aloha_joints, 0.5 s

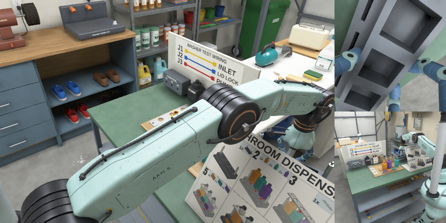R joints 21 63 42 2 72 -21, 645 -252 59, 0 0 -100, 100 -1 0, 60, tips 0 -51 147, 22 22 144, -23 22 144. Torso joints 319. Base. Camera -65 -286 679, 63 51 -59, 63 -78 1
[0.371, 1.093, 0.726, 0.027, 1.256, -0.372, 0.42, 0.000, -0.051, 0.147, 0.022, 0.022, 0.144, -0.023, 0.022, 0.144, 0.319, 0.000, 0.000, 0.000]

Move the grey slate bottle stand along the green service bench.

[0.372, 1.017, 0.789, 0.023, 1.278, -0.372, 0.32, 0.000, -0.008, 0.134, 0.013, -0.011, 0.133, -0.016, -0.009, 0.135, 0.320, 0.000, 0.000, 0.000]
